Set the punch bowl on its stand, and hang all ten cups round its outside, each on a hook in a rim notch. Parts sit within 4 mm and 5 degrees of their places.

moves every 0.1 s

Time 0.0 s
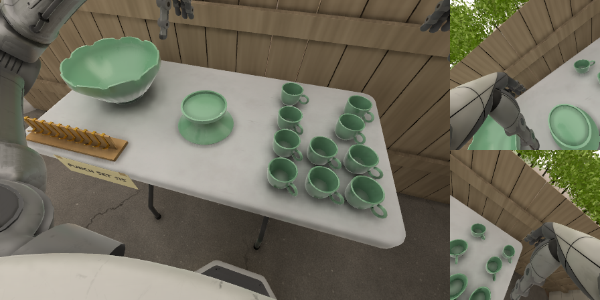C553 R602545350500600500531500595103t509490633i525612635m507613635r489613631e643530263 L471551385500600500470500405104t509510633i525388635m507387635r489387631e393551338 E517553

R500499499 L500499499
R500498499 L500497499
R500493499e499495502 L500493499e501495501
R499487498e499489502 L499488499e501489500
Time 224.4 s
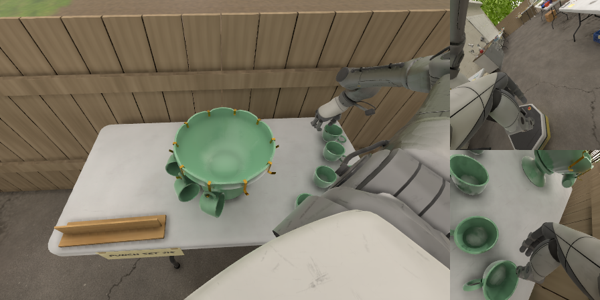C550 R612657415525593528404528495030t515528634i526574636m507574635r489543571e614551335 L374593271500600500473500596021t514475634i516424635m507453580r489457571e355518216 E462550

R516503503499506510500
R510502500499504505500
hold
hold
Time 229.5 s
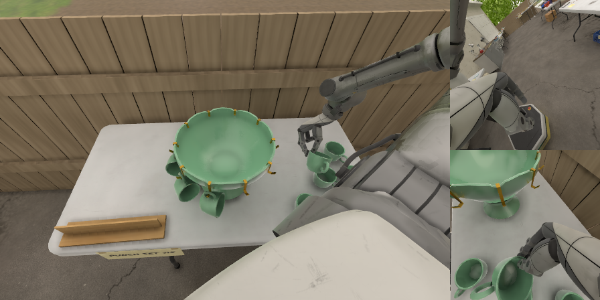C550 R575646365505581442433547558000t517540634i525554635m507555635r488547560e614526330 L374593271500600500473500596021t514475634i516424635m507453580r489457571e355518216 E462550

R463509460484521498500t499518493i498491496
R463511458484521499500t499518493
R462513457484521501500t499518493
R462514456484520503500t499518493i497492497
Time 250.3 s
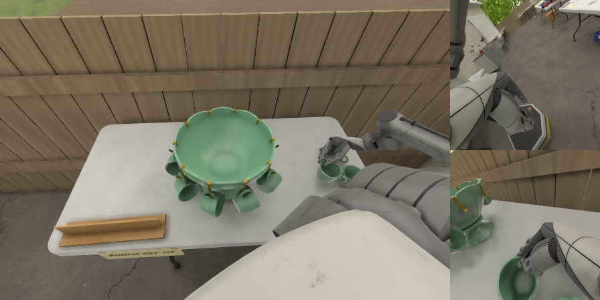C550 R594657366441569458461521590000t517542634i526554636m506559634r489545562e634579286 L374592271500600500473500596021t514475634i516424635m507453580r489457571e355518216 E462550

R497468502496501498500t501518493e507473505
R494474504492502497500t501518493r500501499e504473514
R490483508487504495500t501518493e500472525
R485491510483505493500t501517493
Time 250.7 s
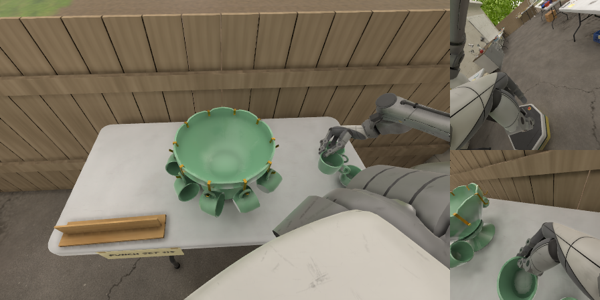C550 R591646369443566451467536587000t517542634i526554636m506559634r489546560e636567292 L374592271500600500473500596021t514475634i516424635m507453580r489457571e355518217 E462550

R483497510480506491500t501517493
R482500510479507490500t501517493
R482502508479508489500t500517494
R482502506480508488500t500517494
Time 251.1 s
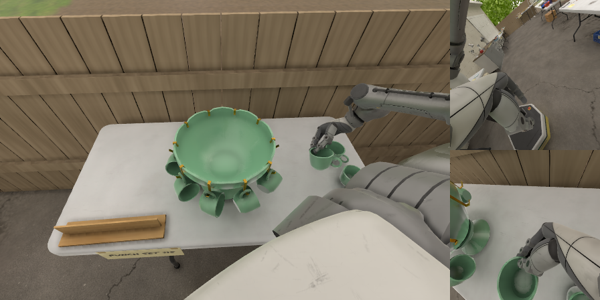C550 R583647372446556437483566573000t517542634i526554636m506559634r489546560e632557308 L374592271500600500473500596021t514475634i516424635m507453580r489457571e355518216 E462550

R482502505480508488500t500517494
R482502504481509487500t500518494
R481502503481510486500t500518494
R480502501481510486500t500517493
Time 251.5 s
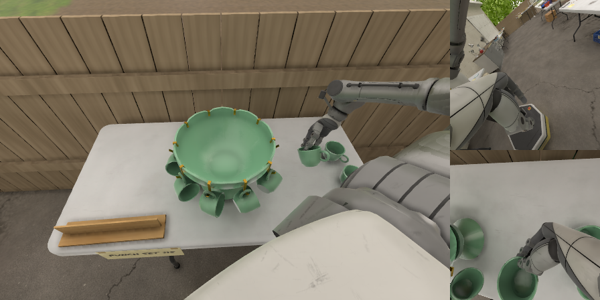C550 R576648373446547430503584554000t517542634i526554636m506559634r489546560e624556322 L374592271500600500473500596021t514475634i516424635m507453580r489457571e355518216 E462550

R480502500482510486500t500517493
R480502499482510486500t500517493
R479502499483510486500t500517493
R479502498484509486500t500517493
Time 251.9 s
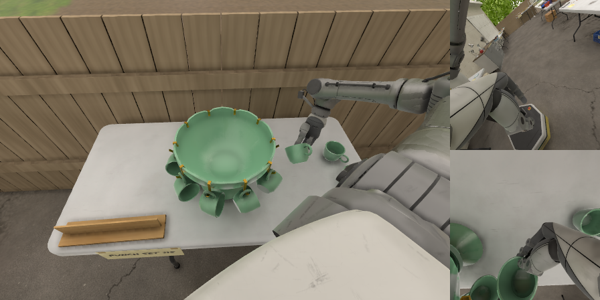C550 R566649374444538427531592524000t517542634i526554636m506559634r489546560e618562330 L374592271500600500473500596021t514475634i516424635m507453580r489457571e355518216 E462550

R481501498485508487500t500517493
R484501498488507489500t499517494
R489500498492505493500t499517494
R493499498494503496500t499517494
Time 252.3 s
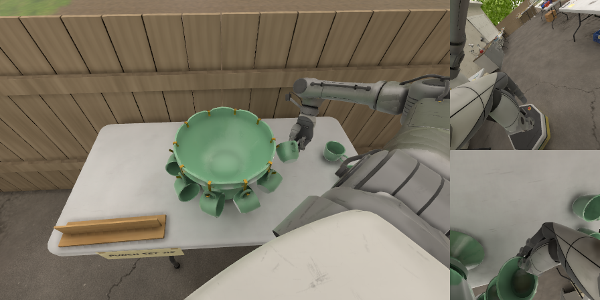C550 R561650373442534426544589506000t517542634i526554636m506559634r489546560e612567335 L374592271500600500473500596021t514475634i516424635m507453580r489457571e356517216 E462550

Rt499517493m500494497
Rt499517493
Rt499517493
Rt499517494
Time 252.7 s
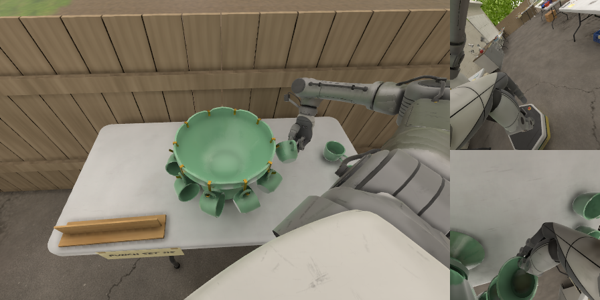C550 R560650373442533426546589503000t517542634i526554636m506559634r489546560e611569336 L374592271500600500473500596021t514475634i516424635m507453580r489457571e355517216 E462550

R499499499500500499500t499517494
R496499498498502498500t499517494
R493500498496503496500t499517494
R490501498494505494500t499517493
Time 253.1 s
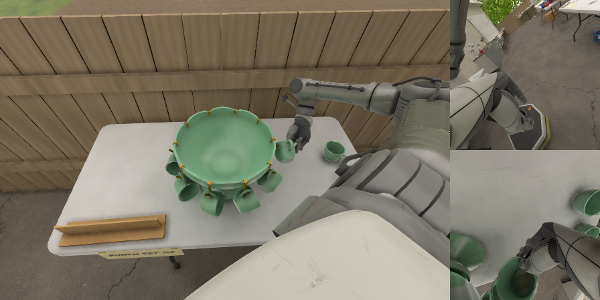C550 R558650373441533426549587500000t517542634i526554636m506559634r489546560e610570337 L374592271500600500473500596021t514475634i516424635m507453580r489457571e355518216 E462550

R487502498493506493500t499517493
R487503498495504495500t499517493
R488503497498502497500t498517494
R490503497t498517494
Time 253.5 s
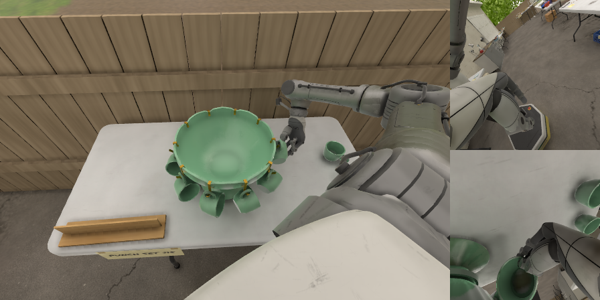C550 R552652373439532428555583490000t517542634i526554636m506559634r489546560e606573339 L374592271500600500473500596021t514475634i516424635m507453580r489457571e356517216 E462550

R491504497t498517494
R492505498t498517494
R493505499t498517494
R496505499t498517493
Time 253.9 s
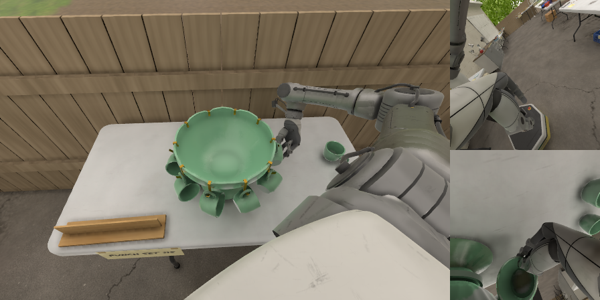C550 R549655373439532428555583490000t517542634i526554636m506559634r489546560e604576340 L374592271500600500473500596021t514475634i516424635m507453580r489457571e356517216 E462550

R498505498t498517493i496489495
R499504498t498517493
R499502498t498516494
Rt498516494i497488495m500494498
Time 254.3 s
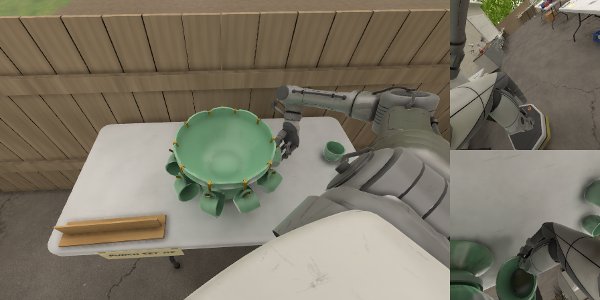C550 R549657372439532428555583490000t517542634i525555636m506558634r489546560e604577340 L374592271500600500473500596021t514475634i516424635m507453580r489457571e356517216 E462550

Rt498516494
Rt498516494
Rt497516494
Rt497516494
R500497499t497516494
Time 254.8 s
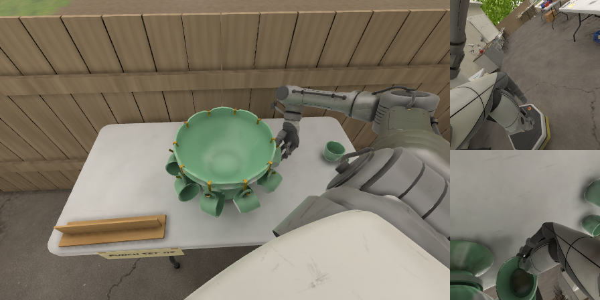C550 R549657372439532428555583490000t517542634i527554636m507558635r489546560e604577340 L374592271500600500473500596021t514475634i516424635m507453580r489457571e356517216 E462550

R500496499t497516494
R501496499500499500500t497516494
R501498499500498500500t497516494
R501499499500498500500t497516494
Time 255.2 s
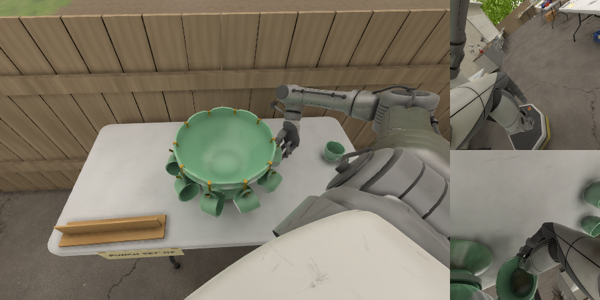C550 R549656373440532427555583491000t517542634i527554636m507558635r489546560e603577340 L374592271500600500473500596021t514475634i516424635m507453580r489457571e356517216 E462550

R500500499t497516494
R500500499t497516494
Rt497516494m500494497
Rt497516494
Rt497516494
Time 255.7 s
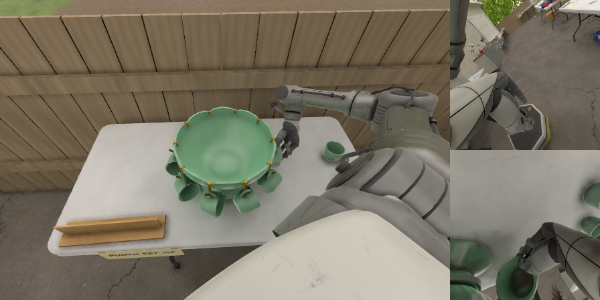C550 R549657373440532426555583491000t517542634i527554636m507558635r489546560e603578340 L374592271500600500473500596021t514475634i516424635m507453580r489457571e356517216 E462550

R500499498t498512496i497492497m499496498
Rt499504499i499497499m500498499
R500500499t500499500i500501500m500501500
hold
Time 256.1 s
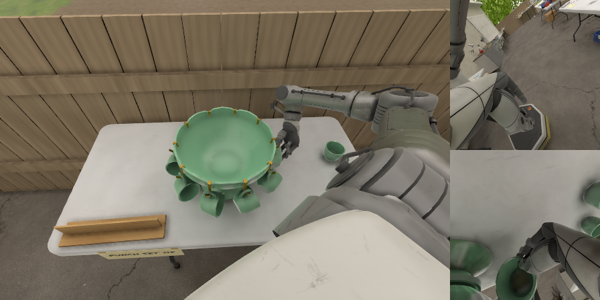C550 R549657373440532426555583491000t517541634i527555636m507559635r489546560e603578340 L374592271500600500473500596021t514475634i516424635m507453580r489457571e356517216 E462550

Ri500501500m500501500
Rt500500499i500501500m500501500
Rt500497500i500503500m500503500
Rt499493500i500506499m500507500r500499503
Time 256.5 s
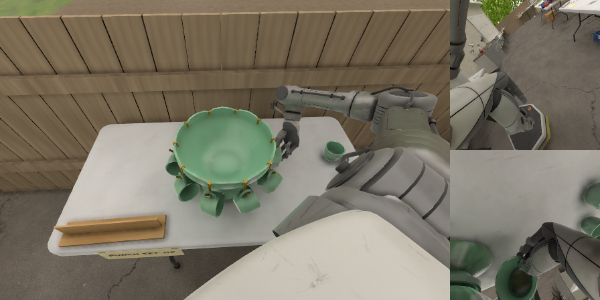C550 R549657373440532426555583491003t517539634i527557636m507561635r489546560e603578340 L374592271500600500473500596021t514475634i516424635m507453580r489457571e356517216 E462550

Rt498490500i500513499m500510500r500498506
R500498500t498489500i500515500m500511501r500497507
R501497503i499512500r500498507
R503496508t499497500
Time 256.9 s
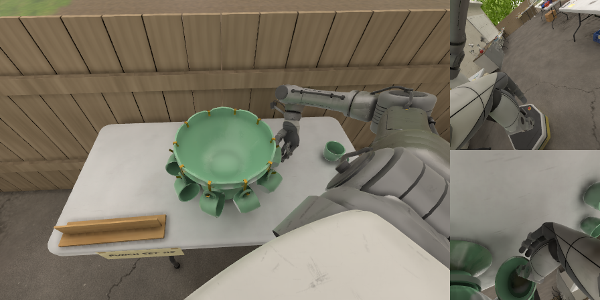C550 R550657373440532426555583491028t515528634i526572635m507573635r489543568e603578341 L374592271500600500473500596021t514475634i516424635m507453580r489457571e356517216 E462550

R505494512i499502500r500500503
R508493516
R511492518502500501500
R517492516505499503500r500500501
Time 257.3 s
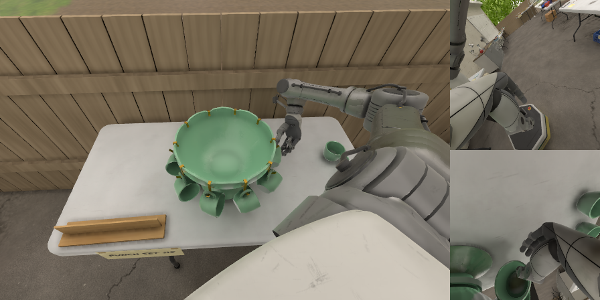C550 R553654380440532427555583492030t515527634i526574635m507574636r489543571e600578343 L374592271500600500473500596021t514475634i516424635m507453580r489457571e356517216 E462550

R523492512508499506500
R532492507513498509500
R538493502517497512500
R542493497519497513500
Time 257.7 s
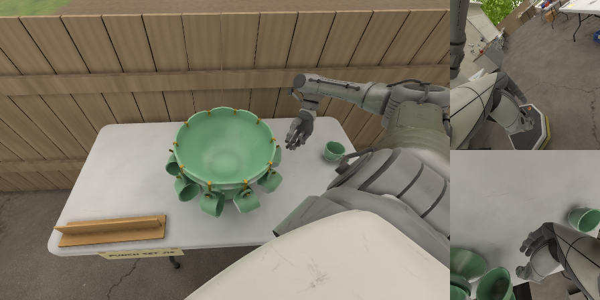C550 R566652385438537431543590509030t515527634i525574635m507574636r489543571e608572338 L374592271500600500473500596021t514475634i516424635m507453580r489457571e356517216 E462550

R542494494520497513500
R543495493522497513500
R543495492522497513500
R543496489523498512500
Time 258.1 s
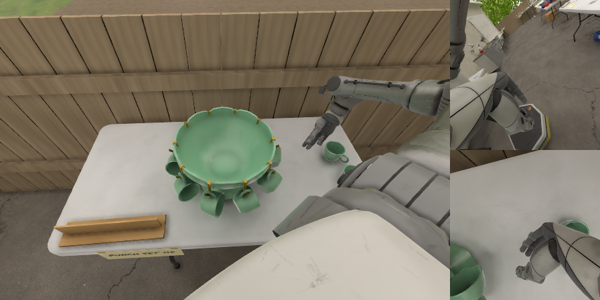C550 R584650383433545441525588540030t515527634i525574635m507574636r489543571e622560325 L374592271500600500473500596021t514475634i516424635m507453580r489457571e355518216 E462550

R543497486523498512500e523484468
R541498483523498511500
R540500482524500510500
R539502480525501508500
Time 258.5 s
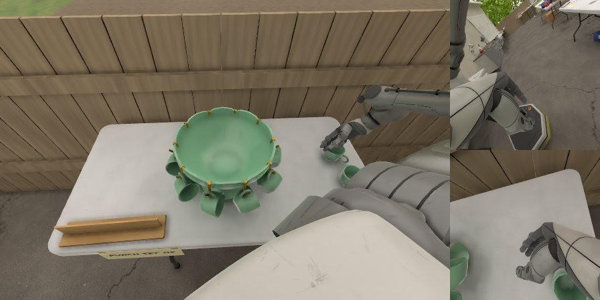C550 R602650378427553457511571569030t515527634i525574635m507574636r489543571e632556308 L374593271500600500473500596021t514475634i516424635m507453580r489457571e355518216 E462550

R539505479525502507500
R537508479524502506500
R534512479523503505500
R529514480522504504500
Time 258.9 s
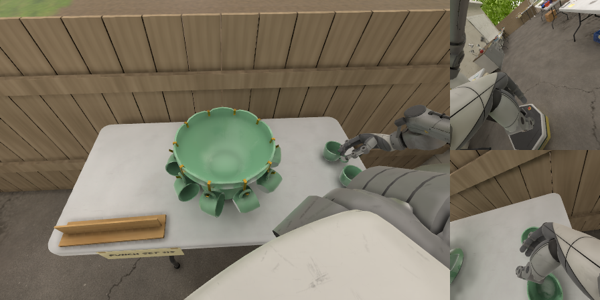C550 R618654371422559480509542590030t515527634i525574635m507574636r489543571e638569285 L374592271500600500473500596021t514475634i516424635m507453580r489457571e355518217 E462550

R524513482519504504500e496537464
R516510487514502503500e494529478
R509507492509501502500
R504504495504501501500
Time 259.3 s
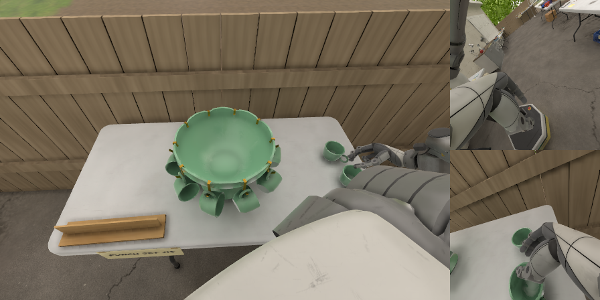C550 R626658366419559496511522597030t515527634i525574635m507574636r489543571e635581274 L374592271500600500473500596021t514475634i516424635m507453580r489457571e355518217 E462550

hold
hold
hold
hold
R500502499t500501500i500499500m500497500
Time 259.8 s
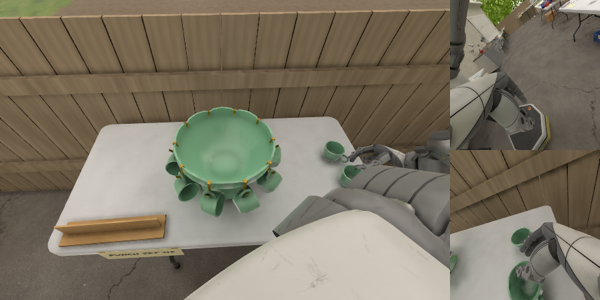C550 R626659366419559497512521597030t515527634i525574635m507574636r489543571e635582273 L374592271500600500473500596021t514475634i516424635m507453580r489457571e355518217 E462550

R500505499t501504500i500496500m500494500
R500509499i500496500
R500512499t501504500i500495500m500494499
R500513500t501503500i500495500m500494499
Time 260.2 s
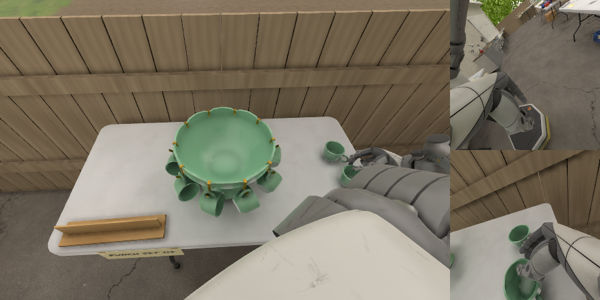C550 R626664366419559497512521597020t515532634i525569635m507566635r489543571e634585274 L374592271500600500473500596021t514475634i516424635m507453580r489457571e355518217 E462550

R500512500t500503500i500495500m500494500
R500509499t501503500i500495500m500495500
R500506498t501504500i500495500m500495500
Ri500495500m500495500
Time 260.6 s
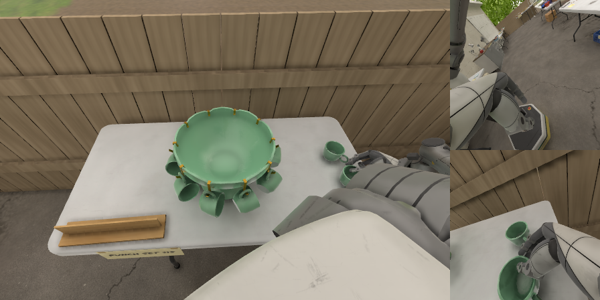C550 R626667366419559497512521597011t516535634i526564635m507561635r489543571e632589276 L374592271500600500473500596021t514475634i516424635m507453580r489457571e355518217 E462550

Rt501504500i500495500m499495500
R500499499t501504500i500495500m499500500
Ri500495500
Ri500499499m500497499
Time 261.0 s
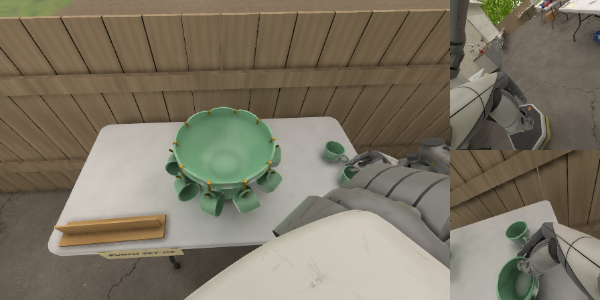C550 R626668366419559497512521597003t517539634i526557636m506559636r489543571e632589276 L374592271500600500473500596021t514475634i516424635m507453580r489457571e355518217 E462550

Rt501508497i499497498m500493497r500501498
Rt501515494i498495497m500490496r500500497
Rt501517493i498494497m499490495r500500497
Rt501516494i499494498r500500497
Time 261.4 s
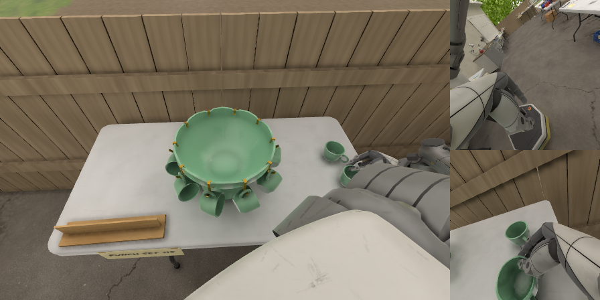C550 R626668366419559497512521597000t517541633i524556634m507557635r489543569e632589276 L374592271500600500473500596021t514475634i516424635m507453580r489457571e355518217 E462550

Rt501515495r500500497
Rt501515495r500500497
R500494499t501515495r500500497
R500488499t501515494r500501497
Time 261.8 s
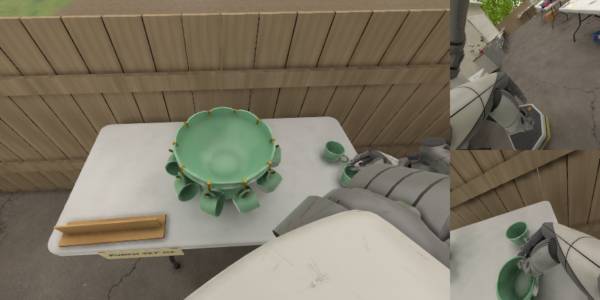C550 R626667366419559497512521597000t517541633i525555634m506557635r489544565e632589276 L374592271500600500473500596021t514475634i516424635m507453580r489457571e355518216 E462550

R500479499t501515494r500501497
R500471498t501515494r500501497e510476493
R498465500499500500500t501515495r500501498
R496464503498499499500t501515495
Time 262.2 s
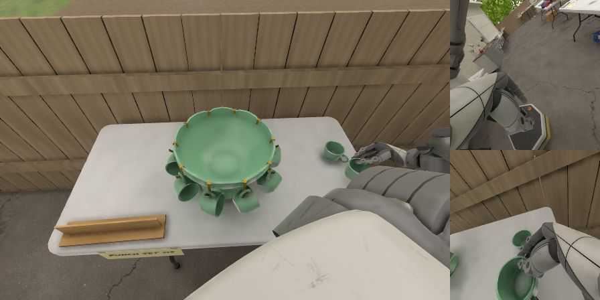C550 R626654366420559496512522597000t517541633i525555634m506557635r489545561e636580273 L374592271500600500473500596021t514475634i516424635m507453580r489457571e355518217 E462550

R489470512494498497500t501515495r500502499
R480478523489496495500t501515495
R468488534484494493500t501515494e498461554
R459496541481493490500t501515494e489461573
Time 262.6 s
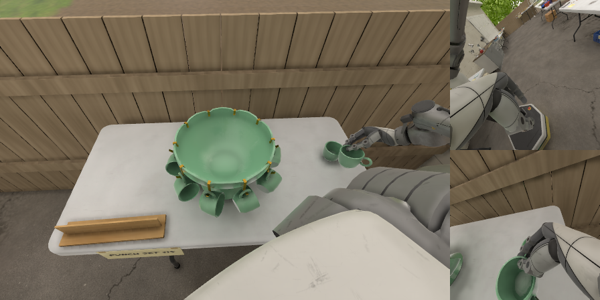C550 R615648378425563480508539592000t517541633i525555634m506557635r489547560e638565286 L374593272500600500473500596021t514475634i516424635m507453580r489457571e355518217 E462550

R454500542480493486500t501515494e479464580
R452502539480494484500t501515495e470469576
R451500535482496482500t500515495e467482566 Le500500501
R451498531483497480500t500515495e469504551 Le500501501
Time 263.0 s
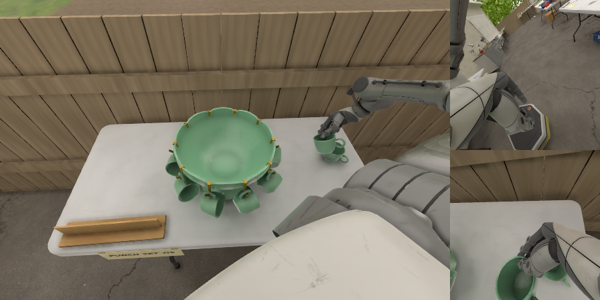C550 R596649393444569454512562578000t517541633i525555634m506557635r489547560e627553317 L374593271500600500473500596021t514475634i516424635m507453580r489457571e355518216 E462550

R449498526485497479500t500515495e469518544
R447498523486498478500t500515495e465523542
R444497520488500476500t500515495m499490495e460528543
R441496518490500475500t500515495
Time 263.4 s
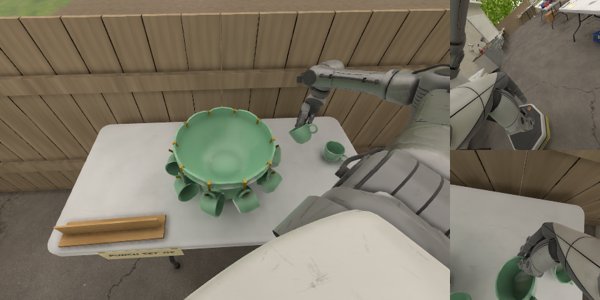C550 R577648402465572440530570565000t517541634i525555634m506557635r489547560e613562335 L374592271500600500473500596021t514475634i516424635m507453580r489457571e355518216 E462550

R441496513491500475500t500515495
R442495510491500475500t500515495m500490495
R446495506493500477500t500515494
R453495504494500481500t500514494
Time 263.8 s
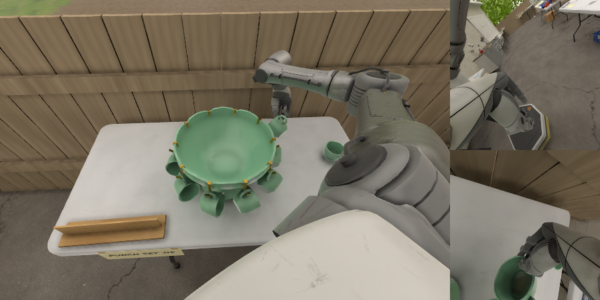C550 R553646408493572430557560556000t517541634i525556634m507557636r489547560e590573351 L374592271500600500473500596021t514475634i516424635m507453580r489457571e356517215 E462550

R466497501495500486500t500514494
R478498499497499491500t500514495e466505514
R489499497t500514495e483500507
Rt500514495e493499503
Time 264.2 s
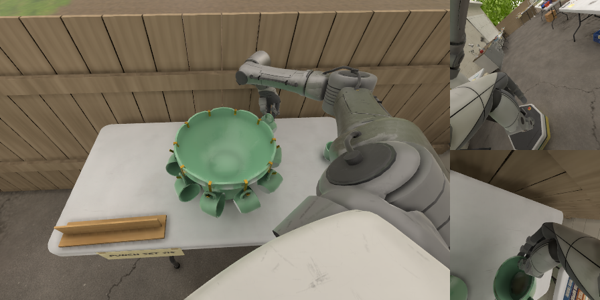C550 R545646408501569428564555554000t517540633i525555634m507556635r489547560e578575357 L375593271500600500473500596021t514475634i516424635m507453580r489457571e356517215 E462550

Rt500515495
Rt500515495
Rt500515495
Rt500514495
Rt500514495
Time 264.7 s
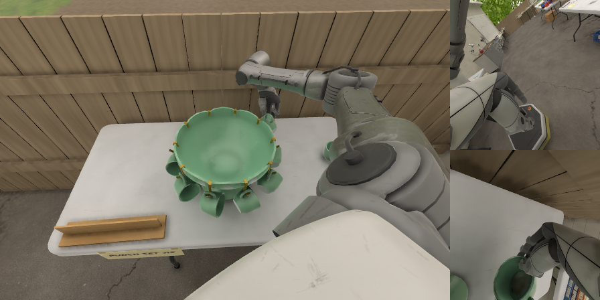C550 R545646408501569428564555554000t517541633i525556634m507556635r489547560e577575357 L375592271500600500473500596021t514475634i516424635m507453580r489457571e356518216 E462550

Rt500514495
Rt500514495
Rt500514495
Rt500514495
Rt500514495
R498499497t500514495
R496500495499501500500t500514495
R493502493499502501500t500514495e495497503
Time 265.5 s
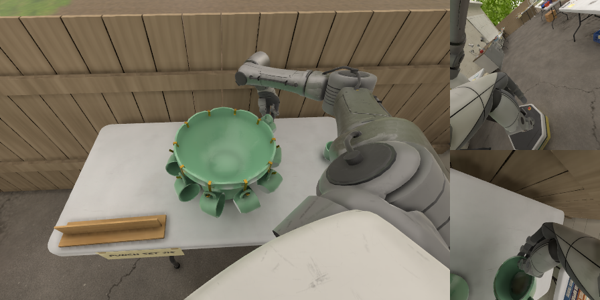C550 R544646407501569427564556553000t517541633i525556634m507556635r489547560e577575357 L374592271500600500473500596021t514475634i516424635m507453580r489457571e356518216 E462550

R490503491499502502500t500514495e496495503
R490503491499501502500t500514495i498494497
R491503491499501501500t500514495
R492503491t500514495
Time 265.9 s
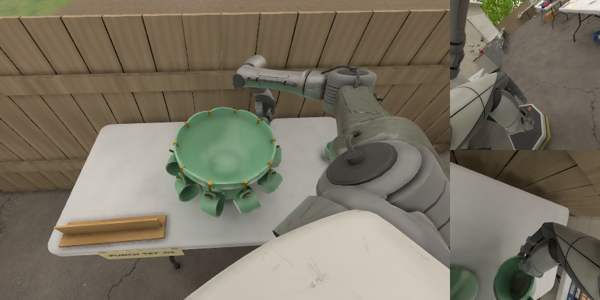C550 R540648405498568427564558552000t517541633i525556634m507556635r489547560e577575358 L375593271500600500473500596021t514475634i516424635m507453580r489457571e356518216 E462550

R492504492t500514495
R494504493t499514495
R495504494t499514495
R497504495t499514495
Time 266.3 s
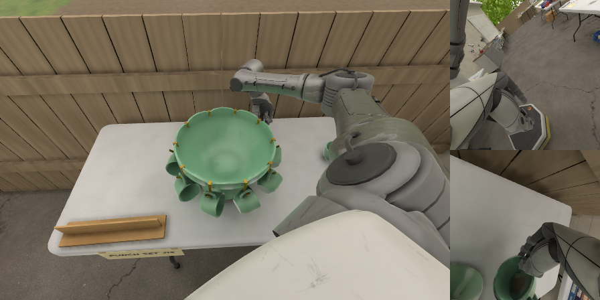C550 R537651402498568426564558551000t517541633i525556634m507556635r489547560e577576357 L375593271500600500473500596021t514475634i516424635m507453580r489457571e356518216 E462550

R498505497t499514495
R499504498t499514495
R499503498t499514495
R500501498t499514495
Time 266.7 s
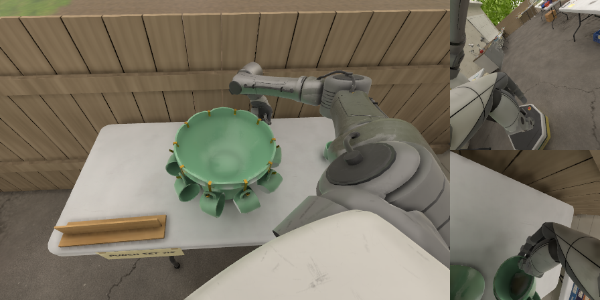C550 R537653401498568426564558551000t517541633i525556634m507556635r489547560e576578357 L375593271500600500473500596021t514475634i516424635m507453580r489457571e356518216 E462550

Rt499514495
Rt499514495
Rt499514495
Rt499514495
R500499499t499507498i500497499m500495498
R500500499t500499500i500499500m500499500
